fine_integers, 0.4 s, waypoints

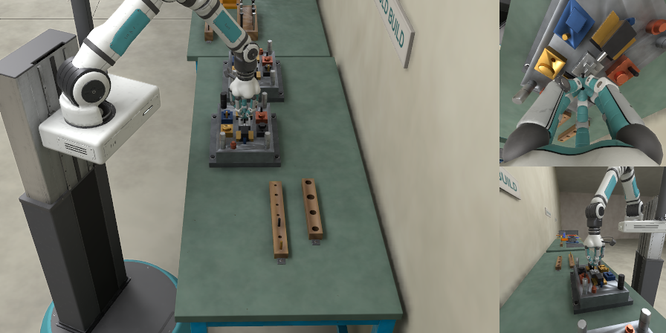R 332 481 986, -1 -1 -100, 98 17 -1, 1, tips 0 -9 147, 8 -2 147, 5 7 147, -5 7 147, -9 -3 147. Base. Camera 1019 -1078 2164, -30 71 -64, 92 40 1
33220,48117,98594,20204,24055,-166,128,0,-906,14703,850,-241,14742,458,691,14740,-518,682,14651,-854,-269,14703,0,0,0

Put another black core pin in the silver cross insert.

33207,48117,98015,20204,24056,-155,2082,0,1305,13199,-2239,294,12240,-1261,-1886,12341,1131,-1609,12508,2050,639,12314,3,-1,-1
